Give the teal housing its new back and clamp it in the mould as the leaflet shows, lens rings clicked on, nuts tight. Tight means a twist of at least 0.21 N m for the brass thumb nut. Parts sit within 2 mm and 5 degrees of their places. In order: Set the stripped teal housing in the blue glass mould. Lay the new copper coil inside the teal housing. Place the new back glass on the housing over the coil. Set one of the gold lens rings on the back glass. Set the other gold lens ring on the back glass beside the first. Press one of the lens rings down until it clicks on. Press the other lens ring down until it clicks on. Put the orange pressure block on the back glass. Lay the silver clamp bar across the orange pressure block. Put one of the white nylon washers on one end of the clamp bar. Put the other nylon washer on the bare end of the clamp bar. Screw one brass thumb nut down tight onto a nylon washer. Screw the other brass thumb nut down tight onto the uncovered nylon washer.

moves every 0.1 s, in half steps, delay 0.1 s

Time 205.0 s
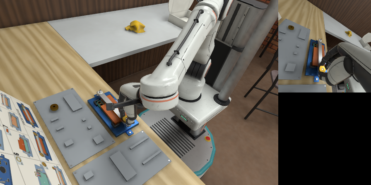C542 R504632366498600501473499596020t522544676i534586678m508584678r486561580l469559572e569540421

R502498501499608497500
R501498503499608497500
R501496503499606497500
R501498503499602497500
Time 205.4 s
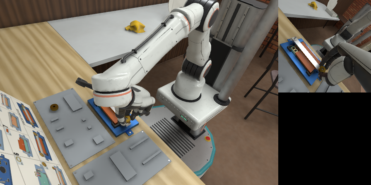C542 R504632366500600502552499586020t522544676i534585678m508584678r486561579l469559572e555547412

R501498503497594497500
R500498504496580499500
R500498504496564499500
R501496503496538499500
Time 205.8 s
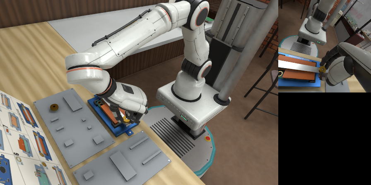C542 R504632366502600502597498526019t520543676i534585678m508584677r486561579l469559572e548549417

hold
hold
R503498503497498501500t502515496i498491497m500495497
R504498501499494502500t501506499i499497499m500498499
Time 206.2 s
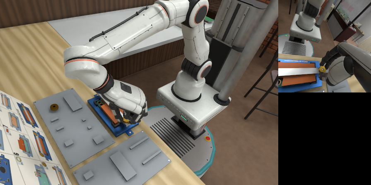C542 R504632366502600500599498515019t520543676i534585678m508584678r486561579l469559572e548548419

R504496501499474502500t500499500i500501500m500501500
R503496503500450500500t500499500i500501500
R503498503500426500500t499499499i500502500m500502500
R504500501500410500500t499499499i500503500m500503500
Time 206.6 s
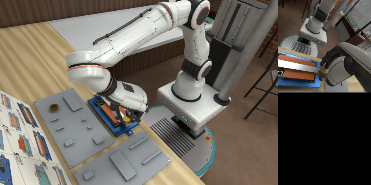C542 R504632366502600500592499539024t521540677i534586678m508585678r486561579l469559572e549548417

R504500500502398501500t499498499i500504500m500504500
R504500501502390501500t500498500
R504500501502386501500
R501498503504386501500t501501500i500502500m500503500r500498506l501498505
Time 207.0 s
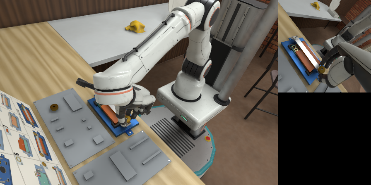C542 R505632366501600500539500592030t520538676i534590678m508589678r486561579l469559572e556547413

R499498504504384501500t501503500r501498505l500498504
R499498504501386503500r501497510l500498508
R499496504499386502500l500499504
R499496502499384502500r499499506
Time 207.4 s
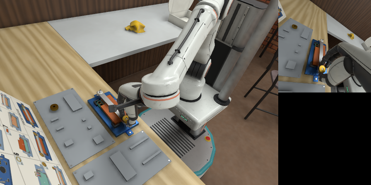C542 R504632366500600501456499590030t521540676i534592678m508592678r487558588l469556579e569539422

R497498501499388502500r499500503l501500502
R499498502499394502500r499500503
R501498503497400501500m501500500r500500502l501500502
R501498503497406501500l500500503
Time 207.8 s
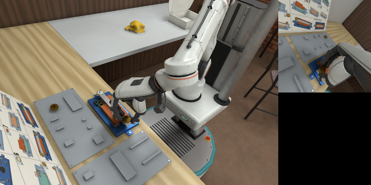C542 R503632366500600502405500530030t521541676i534592678m508592678r486557593l469556581e582533443

R499498502497410503500
R499496502495426502500
R501496503495446502500l501499501
R501496503497458501500
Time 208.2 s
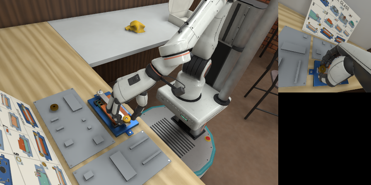C542 R503632366500600500404500471030t521541676i534592678m509592678r486557594l469556584e591534458

R501498503497462501500
R500498500497460501500
R499498502497460501500
R497498501497462501500
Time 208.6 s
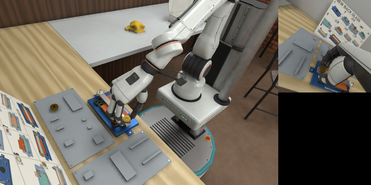C542 R504632366499600500415499448030t521541676i534592678m509592678r486557594l470555585e595534460

R497500501498464499500
R499500502498464499500
R499500502498464499500
R499498502497464501500
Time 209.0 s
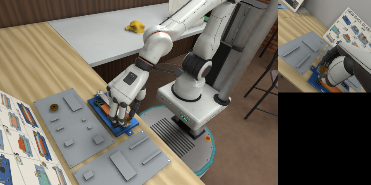C542 R503632366499600500433499426030t521541676i534592678m509592678r486557594l470555585e596534459

R500498500498464499500
R500500500498460499500
R498500499498454499500
R498500499498450499500
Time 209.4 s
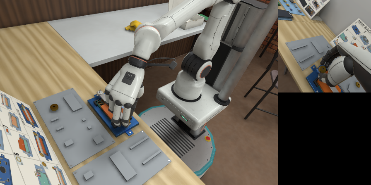C542 R503632366499600499456499410030t521541676i534592678m509592678r486557594l470555585e593534455

R499500502501450498500
R499502502501446498500
R500500500501434498500
R498502499501422498500
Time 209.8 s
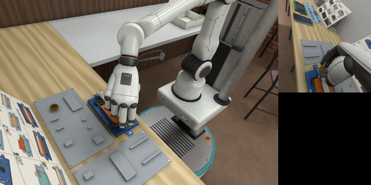C542 R503632366499600498500498400030t521541676i534592678m509592678r486557594l470555585e585533449

R497502501499422497500
R499502502500430496500
R499502502501446496500
R500502500503474497500
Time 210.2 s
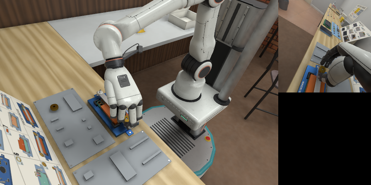C542 R503632366500600497552498414030t521540676i534592678m509592678r486557594l470555585e569535441

hold
R501500503501500498500
hold
hold
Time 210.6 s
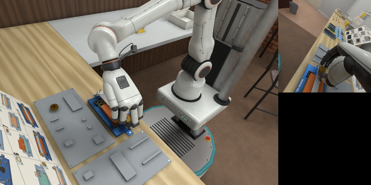C542 R503632366501600498557498418030t521541676i534592678m509592678r486557594l470555585e565536438

Rt500504500i500494499m500496500
R501498503500502500500i500494499
Rt501500500i500495500m500496500
R502498501500506500500i500501500m500496500
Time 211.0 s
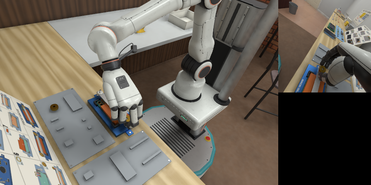C542 R503632366501600498557498418024t521542677i534588678m509588678r486557594l470555585e565536438

R502500501500526500500m500495500
R501500503502548501500m500495500
R500498504501566503500t500505499i500497500m499499499
R500496504499578502500t501512498i499494499m499496498r500501496l500501497
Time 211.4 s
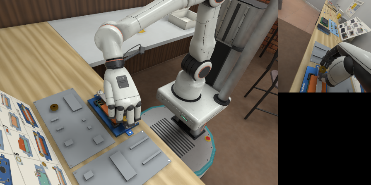C542 R503632366502600499535499406025t521541676i534589678m509585679r486557594l470555585e569535441

R503496503499580504500t501518496i499491498m499493496r500500496l501500496
R503496503499568504500t502517495i498492497m500491496r500500496l501501496
R501496503499556504500t502517495i498490497m500490496r500500496l501501496
R501496503499552504500t503517495r500500496
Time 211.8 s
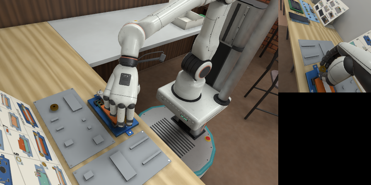C542 R503632366501600499481499402020t520545676i534586678m509586678r486557589l470556580e585533450

R501496503499552504500r500501496l500501497
R502496501499546502500r500501496l500501497
R502496501501540503500
R501496503501536503500r500501496l500501497
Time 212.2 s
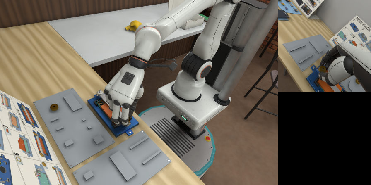C542 R503632366501600498451499413020t521545676i534586678m509586678r486558585l470558577e593534455

R501496503501536503500
R501498503501536503500r499501497l500501497
R502498501501534503500
R502496501500536500500r499502499
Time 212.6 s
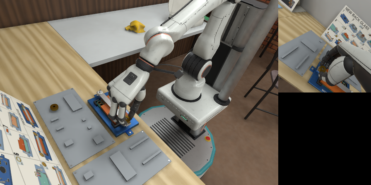C542 R503632366500600499427499432020t521545676i534587678m509586678r486559580l469559573e596534459

R501498503500538500500
R502498501502538501500
R500498500502538501500
R499498502502538501500
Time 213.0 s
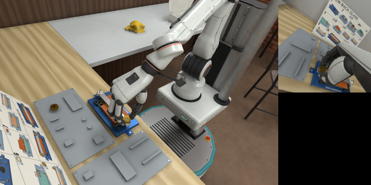C542 R503632366500600498411499455020t521545676i534587678m509586678r485560580l469559572e595534460

R501498503502538501500
R502498501502552501500
R500498500504570501500
R500498500504582501500
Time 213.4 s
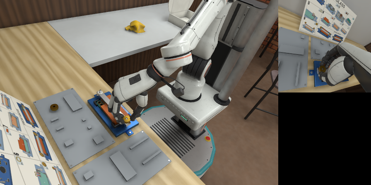C542 R503632366499600499401499490020t522545676i534587678m509585678r485560580l469559572e591534458

R502498501503590499500
R502496501503594499500
R502496501503602499500
R502496501503610499500
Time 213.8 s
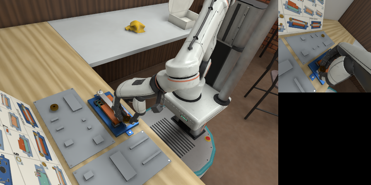C542 R504632366498600499412499547020t522544676i534586678m509585678r485560580l469559572e581534442

R502496501503612497500
R502498501503614497500
R504498501501614496500
R504496501500614496500
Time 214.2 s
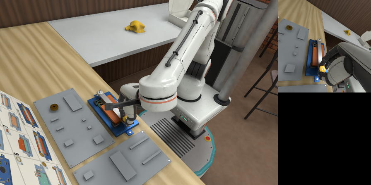C542 R504632366498600502487498599020t522544676i534586678m509584678r485560580l469559572e568540420

R503496503497612497500t500518495m499493497r500501499
R501498503497614497500
R501498503497608497500
R501498503498602495500
